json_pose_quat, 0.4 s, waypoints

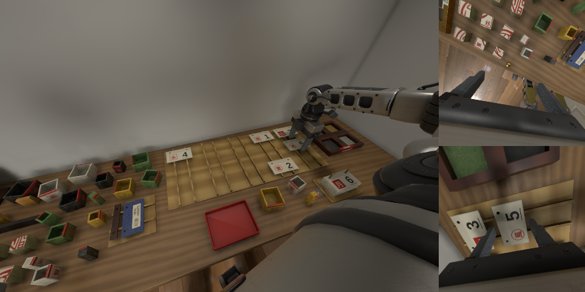R 352 -575 31, 0 0 -100, -97 25 0, 71. L 300 312 154, 0 0 -100, 0 -100 0, 110. Base. Head -31 45. Camera 110 -42 486, 60 -36 -71, -52 -86 0
{"right": {"position": [0.352, -0.575, 0.031], "rotation": [0.000, -0.612, 0.791, 0.002], "gripper": 0.071}, "left": {"position": [0.300, 0.312, 0.154], "rotation": [0.000, 1.000, 0.000, 0.000], "gripper": 0.110}, "base": [0.000, 0.000, 0.000], "head": [-0.542, 0.787]}

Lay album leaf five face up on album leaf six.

{"right": {"position": [0.352, -0.574, 0.025], "rotation": [0.001, -0.612, 0.791, 0.000]}}
